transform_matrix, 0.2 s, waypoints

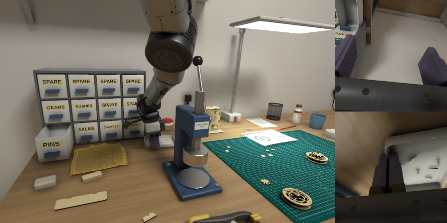R 528 -437 22, -2 -13 -99, 99 -14 0, 2. L 496 84 396, 0 0 -100, 0 100 0, 94. Base. Camera -130 -267 351, 91 -31 -27, -31 -95 3
right matrix: 0.139 0.990 -0.022 0.528 0.981 -0.141 -0.135 -0.437 -0.137 -0.003 -0.991 0.022; gripper: 0.002
left matrix: -1.000 -0.001 0.001 0.496 -0.001 1.000 0.000 0.084 -0.001 0.000 -1.000 0.396; gripper: 0.094
base: 0.000 0.000 0.000

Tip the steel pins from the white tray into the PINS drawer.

right matrix: 0.045 0.999 -0.009 0.529 0.990 -0.046 -0.137 -0.426 -0.137 -0.003 -0.991 0.021; gripper: 0.000
left matrix: -1.000 -0.001 0.001 0.497 -0.001 1.000 0.000 0.084 -0.001 0.000 -1.000 0.397
